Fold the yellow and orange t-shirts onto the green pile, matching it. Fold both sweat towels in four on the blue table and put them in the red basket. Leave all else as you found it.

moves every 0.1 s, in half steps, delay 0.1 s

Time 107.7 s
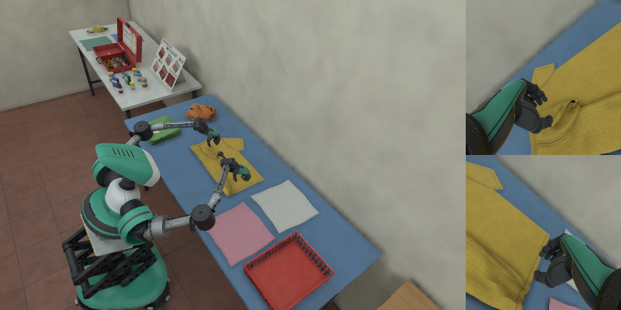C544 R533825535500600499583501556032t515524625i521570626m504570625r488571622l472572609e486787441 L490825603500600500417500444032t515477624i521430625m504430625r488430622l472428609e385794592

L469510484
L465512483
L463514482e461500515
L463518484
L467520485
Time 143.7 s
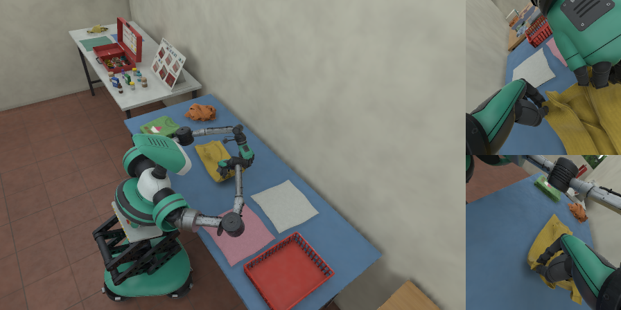C544 R507817536500600500446500584001t515534625i521549625m509552625r487548622l472549609e520791438 L537817556500600500441500581000t516455621i516440625m504443625r487448622l472446609e447796589

L497496503
hold
hold
hold
hold
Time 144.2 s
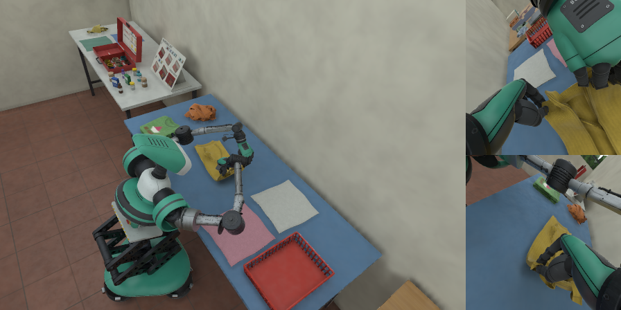C544 R507816537500600500447500584001t515534625i521549625m509552625r487548622l472549609e520791438 L537816557499600500441499581000t516455621i516440625m504443625r487448622l472446609e447796589

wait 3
R500498500
hold
R498496501 L498496501
R493488511 L493488511
R486478521 L488478522
R482472528 L484472529
R482472530 L482472530
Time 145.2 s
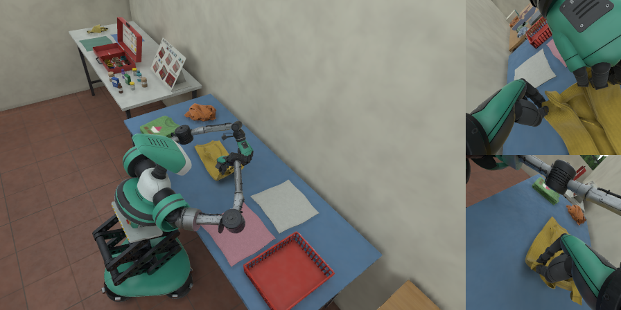C544 R505813540500600500446500584001t515535625i521549625m509552625r487548622l472549609e520789442 L535814560500600500441500581000t516455621i516440625m504443625r487448622l472446609e446794591

R482474530 L482474530
R481476532500502500500 L482476530
R479478534e497478534 L481476534
R476480537e495476534 L480478538
R475482539501500498500 L477482539500502500500
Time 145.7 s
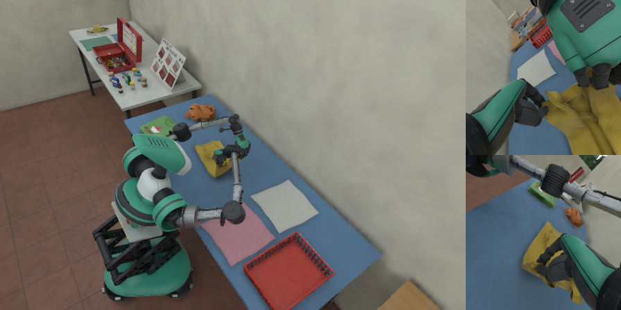C544 R500807549500600500447500585001t515535625i521549625m509552625r487548622l472549609e520784451 L530807569500600500441500581000t516455621i516440625m504443625r487448622l472446609e442792594

R475488541 L477488539
R476486543 L477486541
R474488545 L476486545
R471488548 L471488548
R468492551e486480552 L470490550
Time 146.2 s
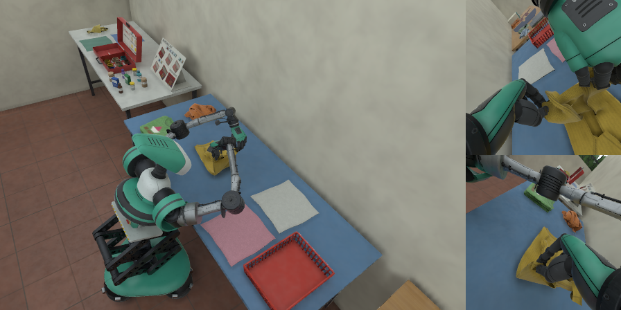C544 R494804559500600500447500585001t515535625i521549625m509552625r487548622l472549609e518780463 L525804579500600500442500581000t516455621i516440625m504443625r487448622l472446609e438792599

R468494551 L470492550
R468496551 L472494551e476496519
R470498550 L470498550e474500520
R470502552 L470502550e474502520
R470506552 L471508548e474504520
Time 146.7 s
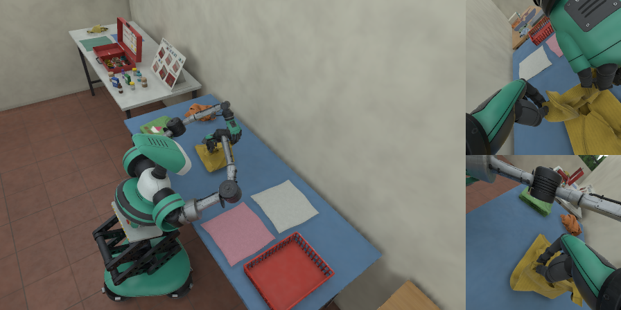C544 R486803572500600500447500585001t515535625i521549625m509552625r487548622l472549609e514777476 L517803592500600500442500581000t516455621i516440625m504443625r487448622l472446609e432792604

R468512550 L472512551e476508519
R471514548 L473514549
R471516546 L474516545
R474516545 L474516543
R475518541e480500536 L475518541
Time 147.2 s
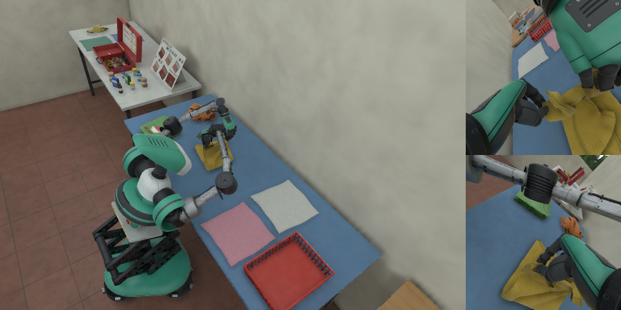C544 R478806585500600500447500585001t515535625i521549625m509552625r487548622l472549609e509778488 L510806604500600500442500581000t516455621i516440625m504443625r487448622l472446609e426795609

R478520538 L478518538
R479520534 L481520534
R479524532 L484524531
R482526530 L484526531
R482528528 L482526528
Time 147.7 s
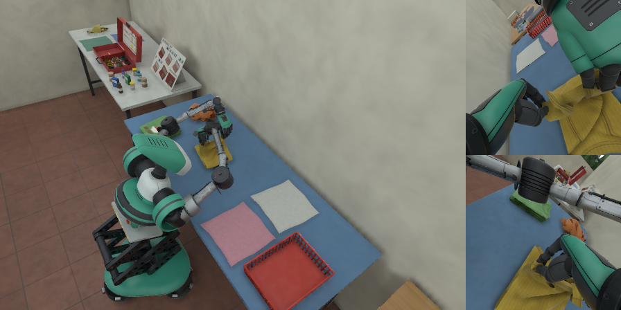C544 R473812594500600500447500585001t515535625i521549625m509552625r487548622l472549609e505780496 L505812613500600500442500581000t516455621i516440625m504443625r487448622l472446609e422798612

R482528528 L483526526
R485528527 L485528525
R486528523 L488526524
R490518514e493500513 L492518514
hold
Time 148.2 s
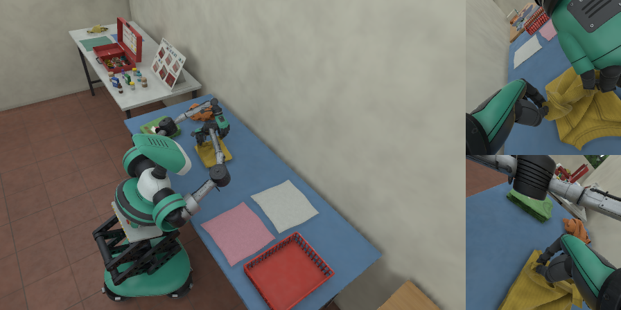C544 R469819601500600500447500585001t515535625i521549625m509552625r487548622l472549609e502783502 L501819620500600500442500581000t516455621i516440625m504443625r487448622l472446609e419802614

L498498499
hold
hold
R498508506500498500500 L501508504500498500500
R499516510 L500516508
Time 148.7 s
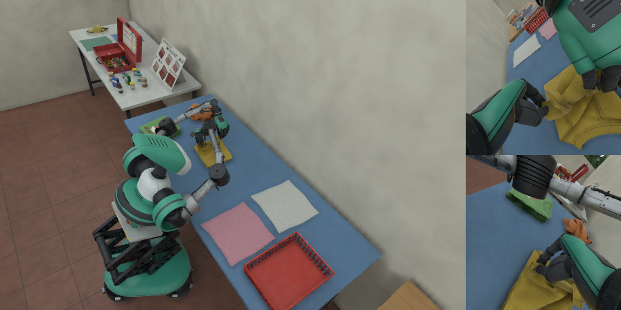C544 R469820602500600500447500585001t515535625i521549625m509552625r487548622l472549609e502782502 L501819620500600500442500581000t516455621i516440625m504443625r487448622l472446609e418802614

R498522514500496500500 L501524513500496500500
R498524516500496500500 L500526515
R498526516500494500500 L501528513500496500500e491506504
R498528516500494500500 L501528513501496498500
R498530514500494500500 L501530511501496498500
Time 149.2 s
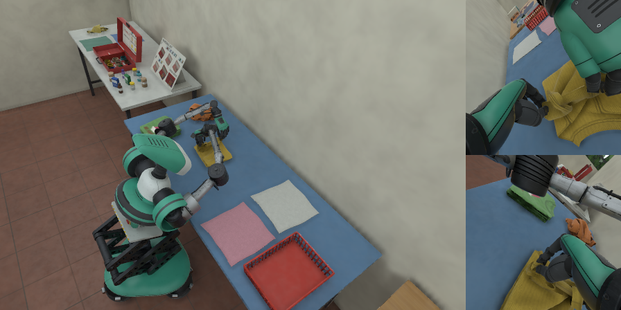C544 R469826605500600500444500583001t515535625i521549625m509552625r487548622l472549609e500787506 L501826624500600500439500579000t516455621i516440625m504443625r487448622l472446609e417804615

R497530512 L502532509500496500500
R497530510500496500500 L500530508500496500500
R499528510 L500528508500496500500
R500528508502496501500 L500526506
R498524508 L501524504500498500500
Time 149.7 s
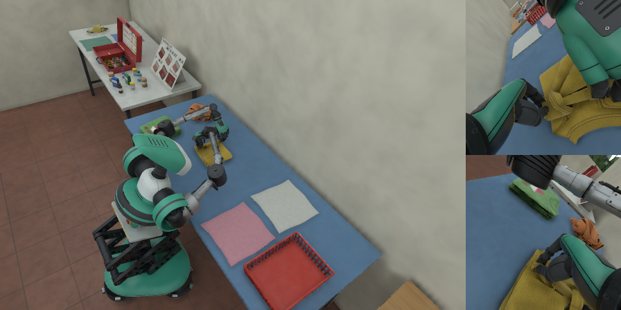C544 R468834609500600500441500581001t515535625i521549625m509552625r487548622l472549609e499792509 L502834626500600500436500577000t515455621i516440625m504443625r487448622l472446609e416808615

R499514504
L500504500
hold
hold
hold
hold
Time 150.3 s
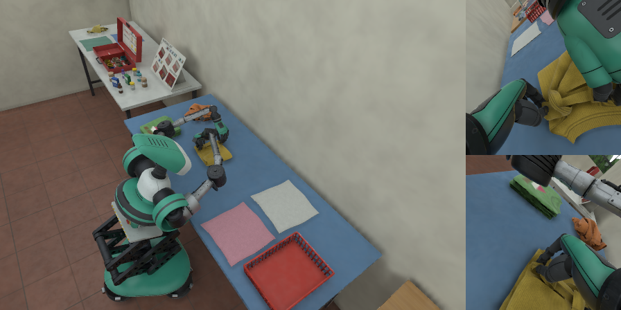C544 R468836609500600500440500580001t515535625i521549625m509552625r487548622l472549609e499794509 L502836627500600500436500577000t515455621i516440625m504443625r487448622l472446609e415809616

hold
R502498494 L502498494
R505496489498498499500e504490491 L504498491
R506496485 L506496487
R505496483 L506496487
R505500481 L504498486
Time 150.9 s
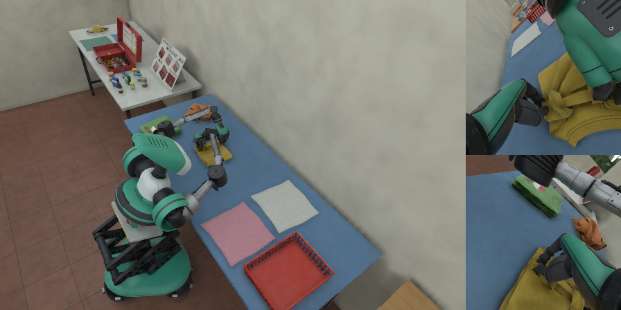C544 R469836607500600500440500580001t515535625i521549625m509552625r487548622l472549609e500792507 L503836624500600500436500577000t515455621i516440625m504443625r487448622l472446609e416809615

R507500481 L506500485
R505500481 L506500485
R505500483 L506502485
R504502485 L504502486
R504504486 L503502488
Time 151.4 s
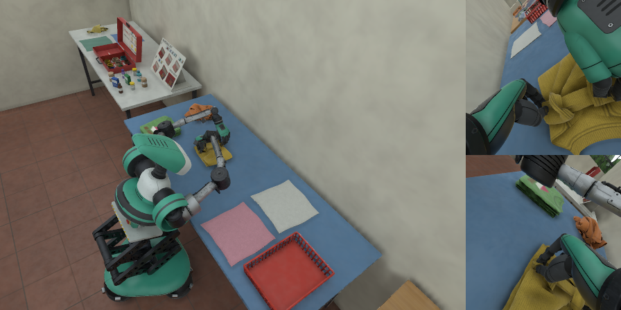C544 R471836602500600500440500580001t515535625i521549625m509552625r487547622l472549609e504792503 L504836620500600500436500577000t515455621i516440625m504443625r487448622l472446609e416809615

R501502490
hold
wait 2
R500498500500502500500t505542478 L500498500
R500496500500504500500t504532485i498487494m496494496r500505501l499505501 L498496499t503481490i504518493m500505497r500495501l499495501
R500494500501504498500t501506497i500507500m496511501r499521502l497515502 L499492498t501505501i504499499m500491500r499484501l499484502
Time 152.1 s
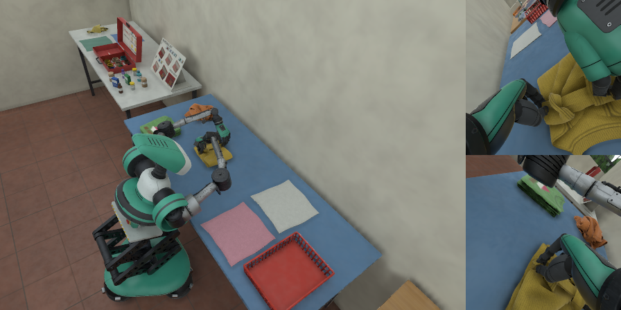C544 R471836601500600500441500581001t514535625i519550626m507552625r487549622l472550610e505791502 L504836620500600500436500577000t516455621i518440625m504443625r487447622l472445610e416809615

R500492500t501483500i502523501m497525501r498532501l499527501 L497490497t499528503i503483500m500481500r500474500l500474500
R502490501500504500500t502476501i504528500m499521500r500521499l502526499 L497490497t497532503i501479500r501481499l501482499
R502490501t500476501i502523499m499516499r502508498l503517498 L496490499t498527501i501482500m500485500r501490499l501491499
R502490501500504500500t500490499i500510498m499508499r502505498l502508498 L497490497t500511500i500493500m500493500r500495499l501494499
R500492500i500502500 L495492497t500502500i500499500
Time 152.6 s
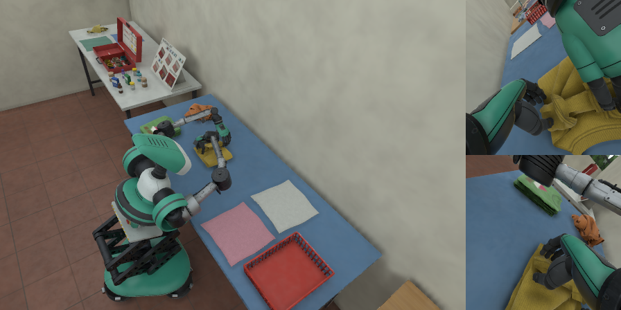C544 R471834601500600500443500582051t515513625i521580626m504578625r487576622l472581610e505790502 L504834620500600500436500577051t515487624i521420625m504421625r488422622l472421610e415809616

R500494500500504500500t500501500 L495496497
R501498502i500499500 L494498498
R503500503500504500500 L492500498
R501502504 L492500498
R501504504 L492502498
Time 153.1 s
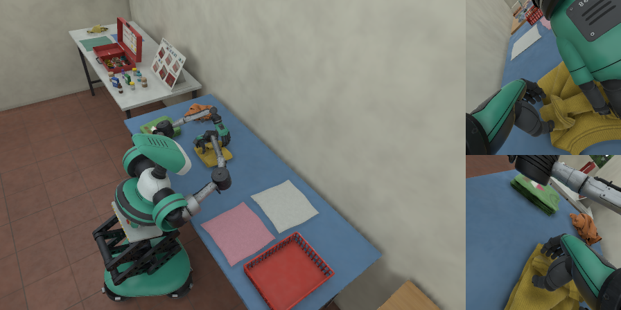C544 R472834602500600500445500584052t515513625i521580625m504581625r488580621l473583609e505790502 L502834619500600500436500577052t515487624i521420625m504420625r487420621l473417609e413809616

R501504504500502500500 L492504498
R501506504500504500500 L492506500
R500506506 L491506502
R497508512500504500500 L490508508
R493508517 L488508513
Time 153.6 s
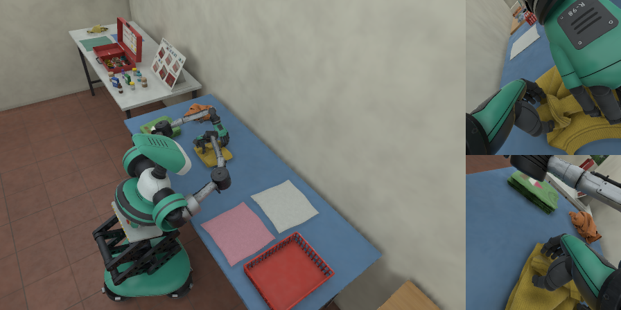C544 R472835604500600499447500585052t515514625i521580625m504581625r488580621l473583609e504790503 L500835619500600500436500577052t515487624i521420625m504420625r487420621l473417609e411810617

R491508520501504498500 L487508517
R491508520e488512515 L487508519
R489506520502504501500 L487506519e489496503
R488504522502506501500 L486504521
R488500524500506500500 L486500523
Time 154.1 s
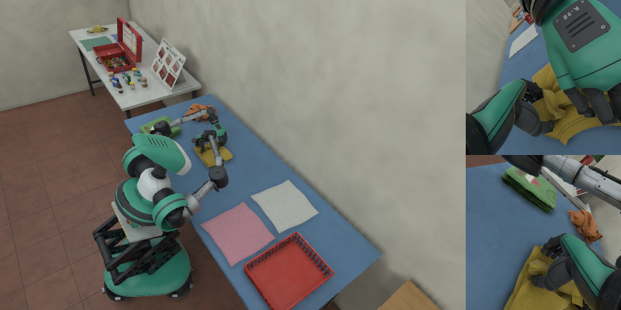C544 R470837609500600500451500587052t515513625i521580625m504581625r488580621l473583609e500792508 L497837625500600500436500577052t515487624i521420625m504420625r487420621l473417609e408810618

R485500525500506500500 L483500525
R485500527500506500500 L483502526
R485500527501506498500 L482502528
R482500528501506498500 L482500528
R482500528502506501500 L482498530
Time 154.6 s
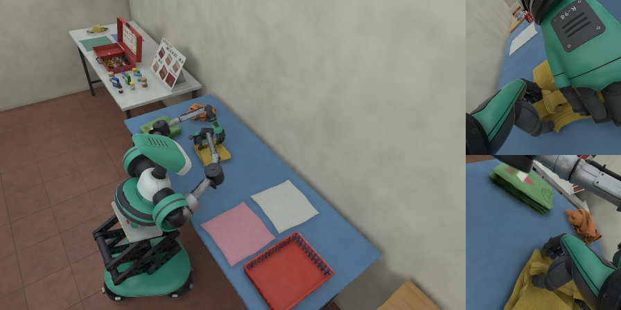C544 R466838615501600499455501589052t515513625i521580625m504581625r488580621l473583609e493793514 L493838631500600500436500577052t515487624i521420625m504420625r487419621l473417609e407810618

R482500528502506501500 L482498528
R482500528500508500500 L482498528
R480494528500510500500 L480496530
R481488526501512498500 L479492532
R487482519502514499500 L483486526
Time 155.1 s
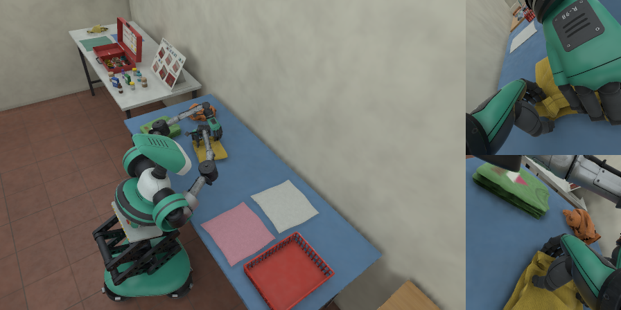C544 R462837623500600499461501592052t515513625i521580625m504581625r488580621l473583609e484794519 L488837638500600500436500577052t515487624i521420625m504420625r487419621l473417609e407809618

R491480510502514501500 L487482517
R498476501502514501500 L491480510
R499474498500514500500 L494478507
R500476494501514498500 L495476503
R498476491500512500500 L498474501
